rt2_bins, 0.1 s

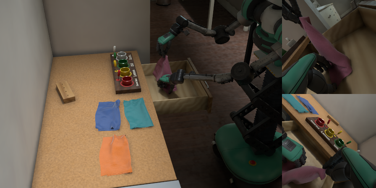R 592 -232 873, 9 0 -100, 97 24 9, 0, tips 13 44 123, 26 48 125, 3 49 125, -13 47 121, -28 49 110. L 585 -124 700, 9 -21 -97, -33 92 -23, 45, tips 15 -17 125, 21 -77 126, 4 -77 125, -12 -78 121, -28 -79 109. Base. Camera 949 1468 1763, -11 -82 -56, -99 14 -1

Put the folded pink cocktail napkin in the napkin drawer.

0 128 128 128 128 128 128 255 128 128 128 128 128 128 128 128 128 128 128 128 128 128 128 128 128 128 128 128 128 135 128 128 128 128 128 128 128 128 128 128 128 128 128 128 128 128 128 128
